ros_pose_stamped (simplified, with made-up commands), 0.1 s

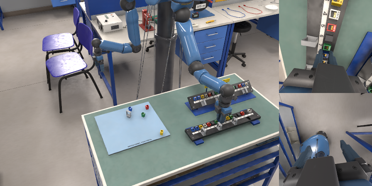R 271 -399 -7, 0 0 -100, -42 -91 0, 94. L 400 670 49, 0 0 -100, -57 -82 0, 20. Base. Camera 1577 904 1148, -64 -45 -62, -55 83 -3
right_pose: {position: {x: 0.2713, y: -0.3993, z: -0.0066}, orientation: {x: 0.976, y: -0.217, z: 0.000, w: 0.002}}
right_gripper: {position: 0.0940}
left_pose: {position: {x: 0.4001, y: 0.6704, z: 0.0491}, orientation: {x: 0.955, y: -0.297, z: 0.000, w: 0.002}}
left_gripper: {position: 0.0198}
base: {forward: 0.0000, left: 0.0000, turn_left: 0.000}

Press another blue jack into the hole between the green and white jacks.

right_pose: {position: {x: 0.2711, y: -0.3997, z: -0.0071}, orientation: {x: 0.976, y: -0.217, z: 0.000, w: 0.001}}
left_pose: {position: {x: 0.3995, y: 0.6697, z: 0.0498}, orientation: {x: 0.955, y: -0.297, z: 0.000, w: 0.002}}
left_gripper: {position: 0.0001}
base: {forward: -0.0001, left: 0.0000, turn_left: 0.000}
